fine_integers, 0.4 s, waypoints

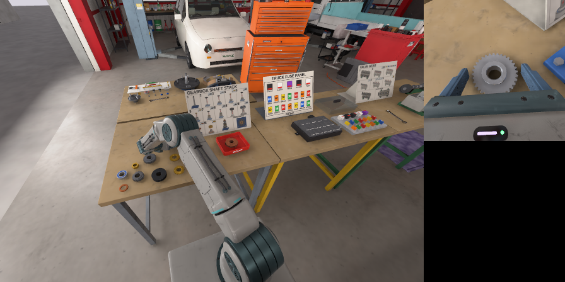R 759 149 19, 62 -45 -65, -58 -81 0, 97. Camera 1 123 723, 68 -23 -69, -33 -95 0
75924,14854,1910,25083,-8043,11620,9687

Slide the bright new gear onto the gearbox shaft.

75890,14820,1875,25117,-8074,11637,6987
